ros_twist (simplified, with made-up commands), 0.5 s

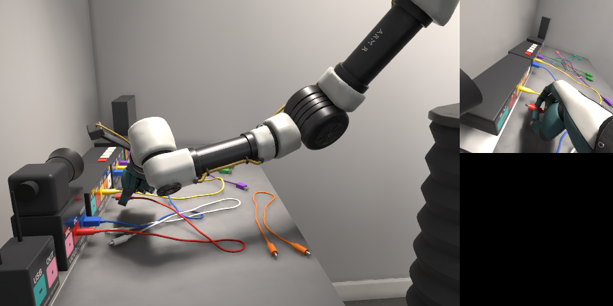R 385 -647 816, 27 -29 -92, -57 -82 9, 0, tips 18 36 106, 19 56 108, 7 45 63, -11 44 56, -23 42 51. Base. Camera 652 95 1132, -58 -77 -26, -80 60 0

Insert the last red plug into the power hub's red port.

twist: {linear: {x: 0.023, y: -0.016, z: 0.000}, angular: {x: 0.05, y: 0.06, z: 0.11}}
gripper: {position: 0.000}
thumb: {thumb_x: -0.002, thumb_y: -0.008, thumb_z: 0.006}
index: {index_x: -0.002, index_y: 0.006, index_z: 0.006}
middle: {middle_x: 0.000, middle_y: 0.000, middle_z: 0.000}
ring: {ring_x: 0.000, ring_y: 0.000, ring_z: 0.000}
little: {little_x: 0.002, little_y: -0.002, little_z: 0.002}
cmd_vel: {linear: {x: 0.000, y: 0.000}, angular: {z: 0.000}}
